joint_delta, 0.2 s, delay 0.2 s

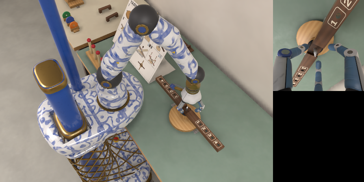R joints 43 20 4 128 1 30 -40, 349 -223 99, 6 0 -100, 100 1 6, 63, tips 0 -40 147, 34 20 146, -34 20 146. Torso joints 586. Base. Camera -178 -639 1103, 29 51 -81, 85 -52 -2

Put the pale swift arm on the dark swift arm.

R465444508465497591547506t500497500i503502500m497502500 B500500500
